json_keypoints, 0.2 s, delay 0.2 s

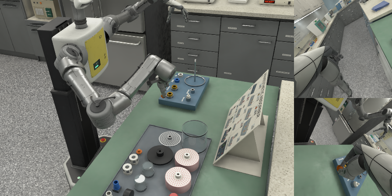R 524 -102 122, 10 11 -99, -51 86 4, 1, tips 17 39 134, 17 62 135, 7 49 68, -11 46 61. L 443 540 275, -1 0 -100, -93 -36 1, 104, tips 9 10 133, 25 -112 135, 7 -113 135, -11 -113 131. Base. Camera 888 -1304 954, -29 77 -56, 95 31 -7
{"right": {"points": [512.2, -115.0, 240.6, 529.5, -110.9, 121.5, 518.8, -92.9, 122.4], "thumb": [16.6, 38.6, 133.7], "index": [17.2, 62.4, 134.9], "middle": [7.3, 49.0, 68.0], "ring": [-10.9, 46.2, 60.8]}, "left": {"points": [444.1, 540.3, 394.5, 385.7, 517.5, 275.0, 501.1, 562.2, 274.1], "thumb": [8.8, 9.9, 133.1], "index": [24.9, -112.5, 134.8], "middle": [6.5, -112.6, 135.3], "ring": [-11.4, -113.2, 131.3]}, "base": [0.0, 0.0, 0.000]}

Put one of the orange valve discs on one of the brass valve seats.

{"right": {"points": [519.3, -19.7, 238.5, 537.2, -14.5, 119.5, 526.8, 3.1, 120.5], "thumb": [16.6, 47.7, 130.6], "index": [18.8, 52.2, 131.3], "middle": [7.2, 48.8, 68.5], "ring": [-10.9, 47.1, 59.9]}, "left": {"points": [444.1, 540.5, 394.4, 385.8, 517.7, 274.8, 501.1, 562.3, 274.0]}}
